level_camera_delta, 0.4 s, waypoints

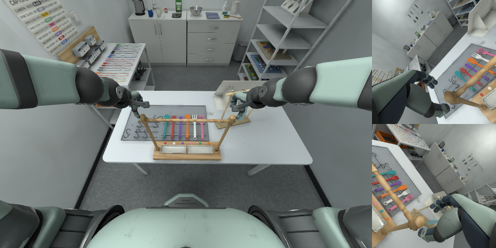R 201 381 331, 1 100 0, -6 0 100, 48, tips 13 9 104, 20 69 105, 5 70 105, -9 34 55. L -189 379 333, 0 100 -1, 7 -1 -100, 48, tips 13 -9 104, 20 -69 105, 6 -70 105, -8 -34 56. Base. Head 0 55. Camera 807, 0 82 57, 100 0 0

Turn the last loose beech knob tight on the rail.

R500500498500500500501t500500500i500500500m500500500r500500500 L501499498500500500501t500500500i500500500m500500500r500500499 B500500500
